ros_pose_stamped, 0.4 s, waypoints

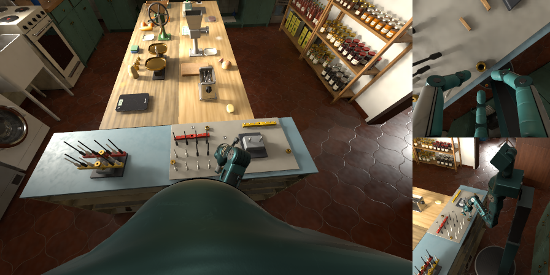R 377 -120 98, 0 0 -100, -95 -31 0, 45, tips 0 -31 152, 27 15 153, -27 15 153. Base. Camera 98 -7 817, 53 -5 -85, -10 -100 0
pose: {position: {x: 0.3765, y: -0.1198, z: 0.0981}, orientation: {x: -0.808, y: 0.589, z: 0.000, w: 0.002}}
gripper: {position: 0.0453}
thumb: {thumb_x: 0.0000, thumb_y: -0.0313, thumb_z: 0.1523}
index: {index_x: 0.0266, index_y: 0.0153, index_z: 0.1527}
middle: {middle_x: -0.0267, middle_y: 0.0154, middle_z: 0.1527}
base: {forward: 0.0000, left: 0.0000, turn_left: 0.000}

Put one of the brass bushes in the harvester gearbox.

pose: {position: {x: 0.3782, y: -0.1205, z: 0.0433}, orientation: {x: -0.808, y: 0.589, z: -0.003, w: -0.002}}
gripper: {position: 0.0466}
thumb: {thumb_x: 0.0000, thumb_y: -0.0317, thumb_z: 0.1521}
index: {index_x: 0.0266, index_y: 0.0159, index_z: 0.1528}
middle: {middle_x: -0.0267, middle_y: 0.0160, middle_z: 0.1528}
base: {forward: -0.0001, left: 0.0000, turn_left: 0.000}
